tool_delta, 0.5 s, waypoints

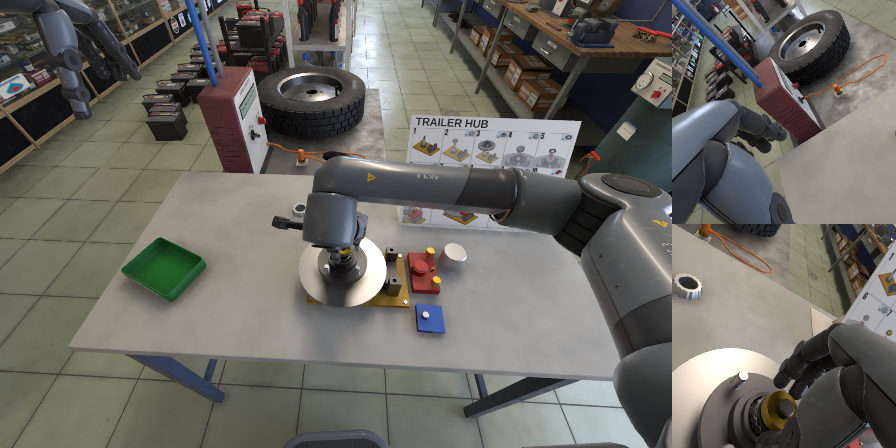R 13 489 362, -1 100 -1, 38 1 93, 42, tips 17 18 124, 26 76 124, 6 76 125, -13 41 67. L -314 163 389, 0 100 0, 4 0 -100, 96, tips 17 13 122, 29 -106 123, 6 -107 125, -18 -107 121. Head -2 49. Camera 1479, 0 75 66, 100 0 0

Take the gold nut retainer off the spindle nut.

R500500500500500500487t500507500i500495500m500493500r500500500 L500500500
